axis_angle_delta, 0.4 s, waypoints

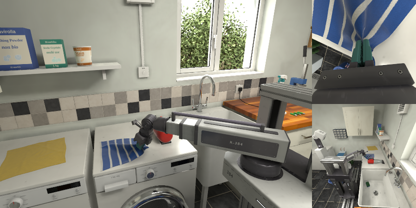R 463 -404 917, 25 -34 -91, -80 -60 0, 2. Base. Camera 613 436 1445, -27 -91 -31, -95 30 -3

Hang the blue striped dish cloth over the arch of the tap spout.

position: 0.0 0.0 10.9; rotation: -0.80 -0.59 0.03 0.8; gripper: 0.0
